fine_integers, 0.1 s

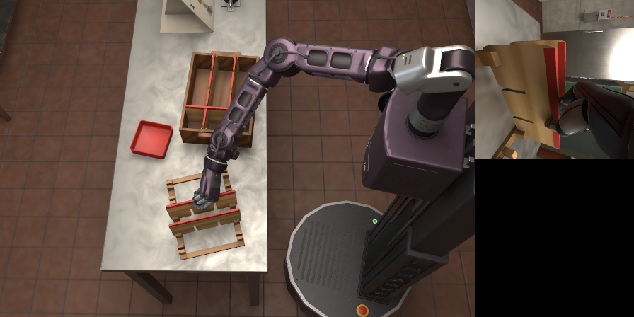R 530 129 98, 60 40 -69, -50 86 5, 0, tips 12 31 104, 19 42 106, 6 42 104, -9 34 53, -18 33 48. Base. Camera 261 528 1370, 14 -40 -91, -97 -25 -4
53027,12925,9802,-5918,22830,3238,0,1246,3089,10413,1890,4249,10565,633,4232,10398,-852,3423,5309,-1804,3314,4821,0,0,0

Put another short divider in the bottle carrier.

53021,12921,9831,-5930,22826,3237,0,1846,6889,8013,1390,2149,9466,333,2632,9398,-852,3423,5109,-1698,3313,4698,14,-17,-4
